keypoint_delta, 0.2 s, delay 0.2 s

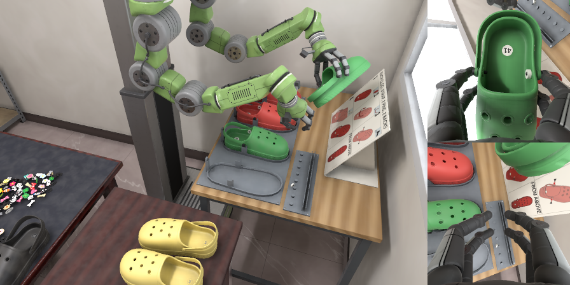R 282 684 875, 42 85 31, 85 -25 -47, 20, tips 19 -18 146, 18 18 146, -18 18 146, -18 -17 146. L 421 584 1001, 30 56 -77, -17 83 54, 110, tips 18 76 141, 18 -49 150, -18 -40 148, -18 67 142. Base. Camera 898, -2 66 75, 100 3 0

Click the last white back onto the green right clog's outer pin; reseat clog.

R531567465437524461457524501i500500500m500500500r500500500 L491485483497519614478629552t500433499i500568476m500560470r500417479 B500500500
